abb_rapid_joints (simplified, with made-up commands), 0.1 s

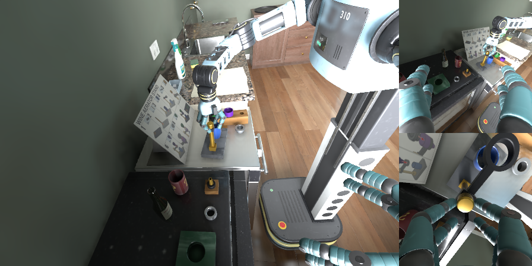R joints 72 10 -84 74 72 -87 -141, 496 3 183, 0 0 -100, -91 -41 0, 27, tips 19 -21 131, 19 22 131, -19 22 131, -19 -22 131. L joints -36 41 71 106 -57 93 -144, 323 466 400, 64 -68 -36, -69 -71 11, 112, tips 19 66 131, 19 -66 131, -19 -66 131, -19 66 131. Torso joints 870. Base. Camera 470 578 677, 11 -73 -67, -99 -1 -15
T_ROB_R: MoveAbsJ [72.1,10.0,-84.3,73.6,72.1,-87.3,-141.4], v10, fine, tool0;
T_ROB_R: g_MoveTo 27.1;
T_ROB_R: Set_thumb [18.8,-21.4,131.1];
T_ROB_R: Set_index [18.6,21.9,131.2];
T_ROB_R: Set_middle [-18.6,22.1,130.8];
T_ROB_R: Set_ring [-18.6,-21.6,131.0];
T_ROB_L: MoveAbsJ [-35.6,41.4,71.3,105.9,-57.2,93.1,-143.8], v10, fine, tool0;
T_ROB_L: g_MoveTo 111.7;
T_ROB_L: Set_thumb [18.6,66.1,131.0];
T_ROB_L: Set_index [18.6,-66.2,131.0];
T_ROB_L: Set_middle [-18.6,-66.2,131.0];
T_ROB_L: Set_ring [-18.6,66.2,131.0];
Set_torso [870.0];
Set_base [0.0,0.0,0.0];

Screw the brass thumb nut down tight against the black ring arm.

T_ROB_R: MoveAbsJ [72.6,11.2,-85.3,75.6,72.9,-86.9,-157.8], v80, fine, tool0;
T_ROB_R: g_MoveTo 19.2;
T_ROB_R: Set_thumb [18.8,-16.4,131.1];
T_ROB_R: Set_index [18.6,17.0,131.2];
T_ROB_R: Set_middle [-18.6,18.1,130.8];
T_ROB_R: Set_ring [-18.6,-16.6,131.0];
Set_base [0.0,-0.1,0.0];
